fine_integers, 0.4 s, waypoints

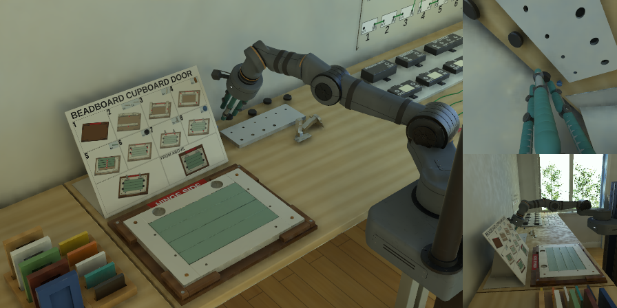R 840 52 830, 50 0 -86, -86 1 -50, 35. Base. Camera -551 1122 1906, 64 -50 -58, -62 -79 0
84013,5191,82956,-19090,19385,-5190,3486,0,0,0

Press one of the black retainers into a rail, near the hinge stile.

77863,4871,87115,-16975,22123,-5352,3091,6,-23,-2
